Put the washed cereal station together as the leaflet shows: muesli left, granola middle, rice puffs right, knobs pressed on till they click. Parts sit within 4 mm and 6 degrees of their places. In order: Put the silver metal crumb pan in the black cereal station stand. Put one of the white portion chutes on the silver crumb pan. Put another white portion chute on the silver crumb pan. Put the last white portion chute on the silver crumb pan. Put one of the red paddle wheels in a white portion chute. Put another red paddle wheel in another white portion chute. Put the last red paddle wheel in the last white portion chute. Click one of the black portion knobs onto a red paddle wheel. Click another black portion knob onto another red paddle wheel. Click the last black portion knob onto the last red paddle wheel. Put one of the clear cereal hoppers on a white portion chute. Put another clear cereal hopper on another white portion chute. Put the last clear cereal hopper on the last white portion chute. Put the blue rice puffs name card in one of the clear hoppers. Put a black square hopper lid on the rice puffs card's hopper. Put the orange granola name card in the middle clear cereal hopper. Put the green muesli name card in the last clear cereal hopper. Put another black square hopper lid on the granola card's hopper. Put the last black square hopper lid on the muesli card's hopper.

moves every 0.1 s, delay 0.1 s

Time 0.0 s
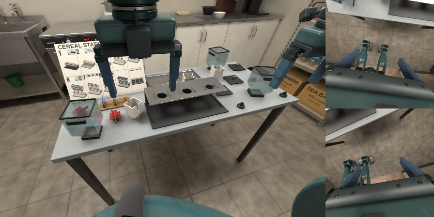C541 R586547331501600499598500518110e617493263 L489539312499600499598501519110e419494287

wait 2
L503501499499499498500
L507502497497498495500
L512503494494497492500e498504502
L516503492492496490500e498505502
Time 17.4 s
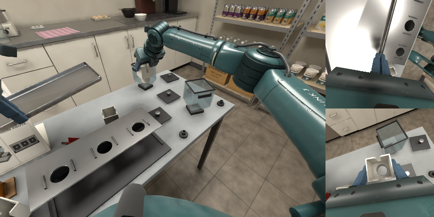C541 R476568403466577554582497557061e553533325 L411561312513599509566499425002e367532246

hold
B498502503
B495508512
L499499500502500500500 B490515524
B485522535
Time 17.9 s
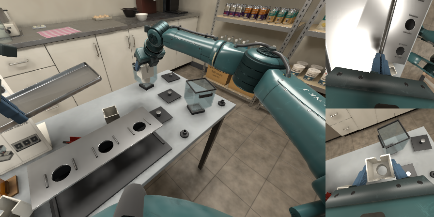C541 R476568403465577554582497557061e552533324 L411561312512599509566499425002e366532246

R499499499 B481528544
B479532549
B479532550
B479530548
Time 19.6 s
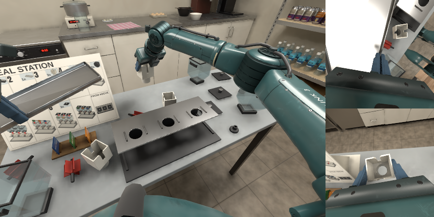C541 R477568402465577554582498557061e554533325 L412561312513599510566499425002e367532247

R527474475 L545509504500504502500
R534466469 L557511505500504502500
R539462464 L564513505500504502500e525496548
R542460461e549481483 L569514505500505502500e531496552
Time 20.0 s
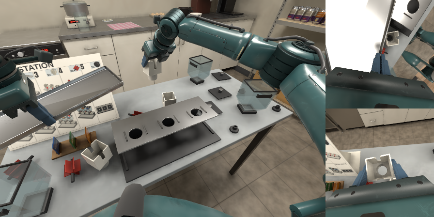C541 R487558393465576554582497557061e570529323 L429565314510599508562500422002e371532259

R541461462 L569513504500505502500e539497553
R536464466 L567513500500505502500e543498549
R531470470 L565515495500505502500e546499544
R523478478 L564514487500505502500e548500539
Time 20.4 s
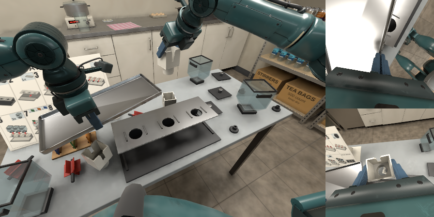C541 R504542378465576554582498557061e588522315 L458572315507600506557501418002e387531281

R514486486 L562513479500505502500e550501534
R506493494 L560513471500505502500e550499529
R503497498 L559514467499505502500e556501526
L558513465499505502500e559500521
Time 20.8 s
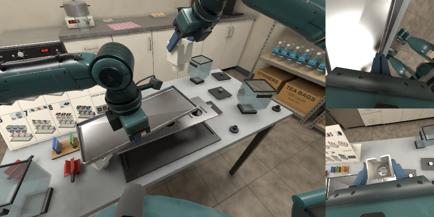C541 R511535371465577553582498557061e594520311 L484578306503600504551502414002e408531296

L558513465499505502500e562503517
L552512468500504502500e557503511
L545509473500504501500e552501505
L532508481e537501501
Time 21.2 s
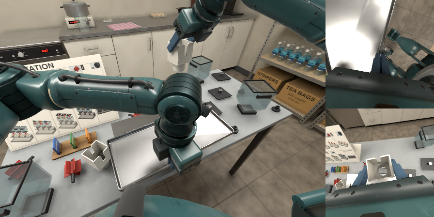C541 R511536371465577554582498557061e595520311 L508584292499600502545502411002e434533303

L520503489500502500500
R499499500 L509501495
hold
hold
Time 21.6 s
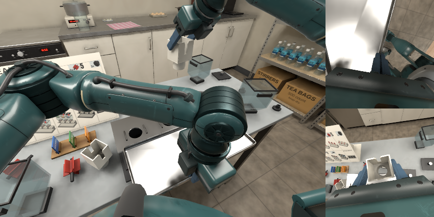C541 R511534371465577553582498557061e594519311 L518585286499600501542501409002e445531304

hold
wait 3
L499504499
L497511498
L496523499
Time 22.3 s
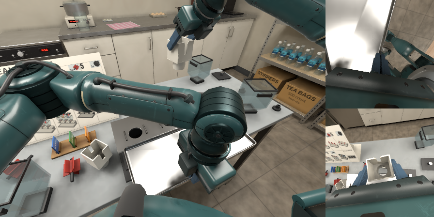C541 R511534371465577553582498557061e594519311 L518586286499600501542501409002e445532304

L496531503
L493529512
L489520523
L484511533
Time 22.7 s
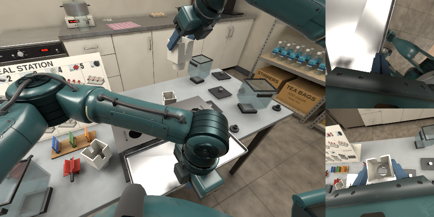C541 R511534371465577553582498557061e594519311 L515597287499600501542501409002e443538304

L482507537501500501500
L482506536
L484508531501499501500
L488512520500499502500e493502499
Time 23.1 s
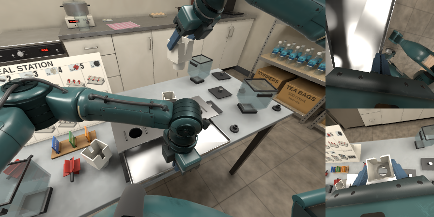C541 R511534371465577553582498557061e594519311 L509602302498600500542501409002e434540303

L491516511500500503500e499504499
L496517503500500503500e503505500
L498516501e503507500
L500512501e503505500
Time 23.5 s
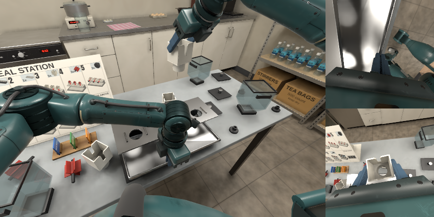C541 R511536371465577554582498557061e595520311 L505610308495600499543501409002e433543303

L502507502
L504504501
L505503502
L504503502501501500500
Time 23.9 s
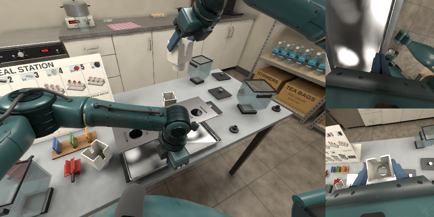C541 R511535371465577554582498557061e594520311 L505613308496600499543501410002e434545303

L501504501501501499500
L499505499501500499500
L498504499501500499500
L497503499501500500500
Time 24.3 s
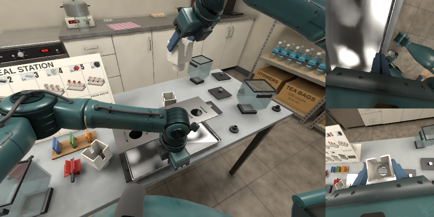C541 R511535371465577553582498557061e594520311 L506615309498600501542501409002e433546303

L497504498
hold
hold
hold
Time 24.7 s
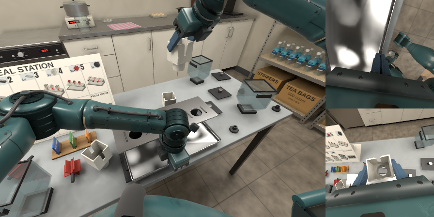C541 R511535371465577554582498557061e594520311 L506615308498600501542502409002e433546303

L497505499499500500512
hold
hold
hold
L497504500501499501500
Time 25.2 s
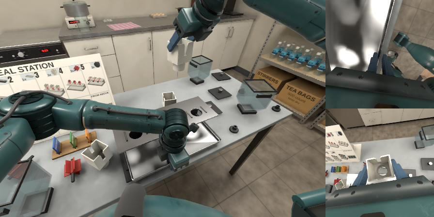C541 R511535371465577554582498557061e594520312 L506615308499600501542501409014e433546303

L497503501504499502500
L497501502508500504500
L497499503512500506500
L497497505514499507500
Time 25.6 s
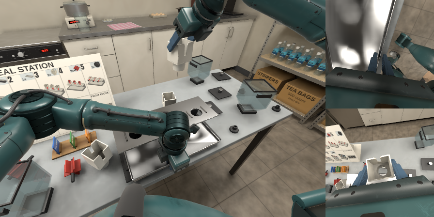C541 R511535371465577554582498557061e594520311 L506615309496600507542508410014e434545303

L496496507514499507500
L495497511513500506500
L493498514512500506500
L493498514510500505500
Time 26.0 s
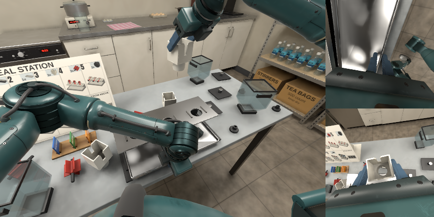C541 R511535371465577554582498557061e594520312 L504614311487596526541529414015e438541304

L495499512508500504500
L497499508505500503500
L497500504
L498500502
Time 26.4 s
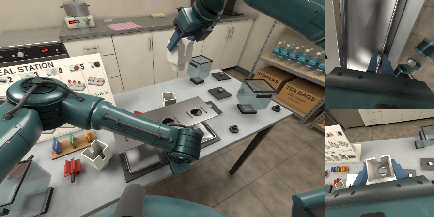C541 R511535371465577554582498557061e594520311 L502613316482591537539541417015e441539304

hold
hold
R504506497 L499498500
R508513494501501500500 L500495498
R515525488501503500500 L501490493500499500500
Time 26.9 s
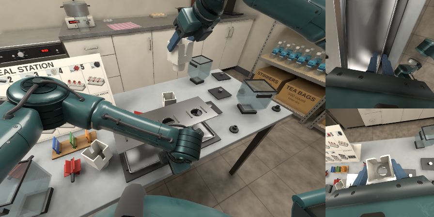C541 R512536371465577554582498557061e595520311 L502613315482591537538541418014e441539304

R521535483500505500500 L501484488500498499500e500490501
R527544478500506500500 L494476482498496497500e489486500
R530549475501506500500 L484470478497493495500e476485499
R528546476501506500500 L471465476495490493500e461486496
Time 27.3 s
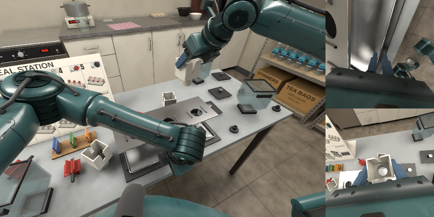C541 R520550364468576557586497552061e605527305 L501606311482592536542540419014e440535304

R524539480501506500500 L461463474494488492500e449486492
R517529486500504500500 L454461475493485492500e443484486
R511519491500502500500 L452464478492484492540
R506510496 L450473487491484492540
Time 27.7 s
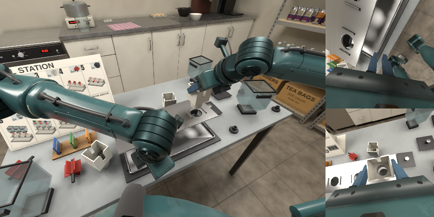C541 R530567356472574561589497545061e615534295 L486591301487596526559529425014e420529301

L447481498491484493540
L445494512491484493540
L445503522491484494537
L449508526491485495500
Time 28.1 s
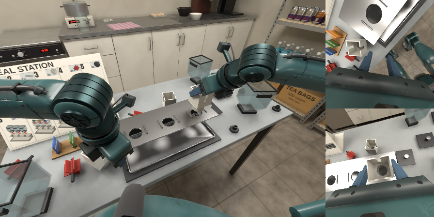C541 R532568355472575560589497545061e617534293 L465582299494599512577512438046e393529287

L456508525493487496500
L468507519495491498500
L480505512497495499500
L491502505
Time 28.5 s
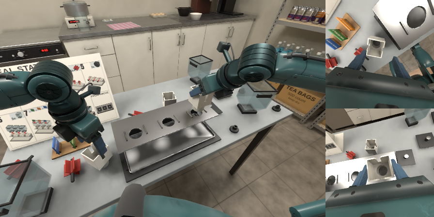C541 R532568355472575560589497545061e617534293 L447585309499600501588501453074e380534274

L497500501500499500500
L500500500
hold
hold
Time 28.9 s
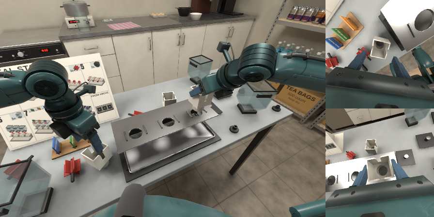C541 R532568355472575560590497545061e617534293 L444586310500600499589500455074e379534273

hold
hold
R499503499500501501500 L501507502
R499506499 L501515503499500501500e503503504
R499510499500501501500 L501523503e502506504
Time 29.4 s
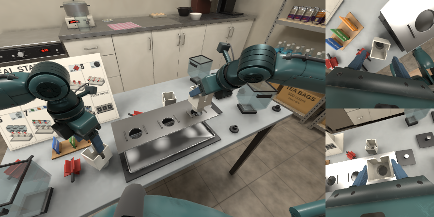C541 R531569354472574561590498544061e617534293 L445588311500600499589500455074e380535273

R499512499 L501526503500501500500
R500513499 L500526501
R500515500 L500522501
R500517500 L500516500
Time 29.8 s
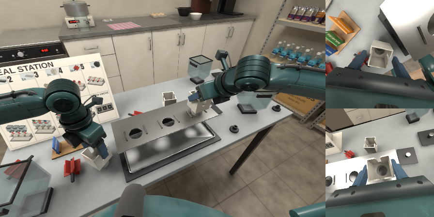C541 R531574354472574561590498543061e617536293 L445598312499600499589500454074e380538274

R500516500 L500510500500500500477
R500512500 L500505500
R500507500
L500500500
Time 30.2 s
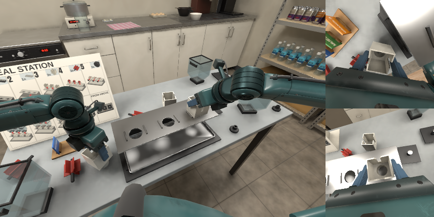C541 R531580354472574561590498543061e617538293 L445602312499600499589500454057e381541274

hold
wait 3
R500500500500500500513 L500496500
R500499500 L500490500
L500479500500502500500
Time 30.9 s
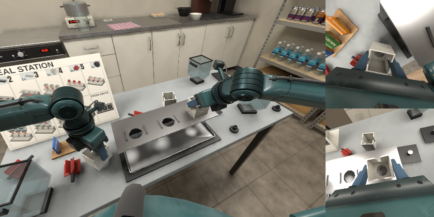C541 R531581354472574561590498543066e617539293 L445602312499600499589500454055e381541274

R500498500 L500468500500504500500
R500496500 L501455500500508500500
R500493500 L502447501500512500500e504474503
R500486500 L506445503499515500500e508472507
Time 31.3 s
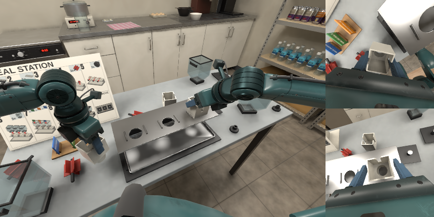C541 R531580354472574561590498543074e617538293 L445589312499600499586500449055e380535274

R499479501 L513451506499516500500
R495476505498501500500 L525463511500517500500
R490478511496502499500e486488517 L536476516500518500500
R483483521492503498500e474487529 L547489522500518500500
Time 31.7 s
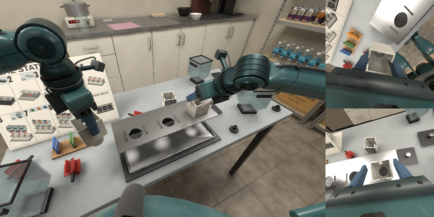C541 R530572355472575560590499543074e616536295 L451568315499600499572500430055e386525279

R476491530489505498500e462486537 L551501523500517500500
R469499537487506497500 L544510520500515500500
R467506539486507496500 L534513516500513499500
R468516537485508495500 L521513510501510499500
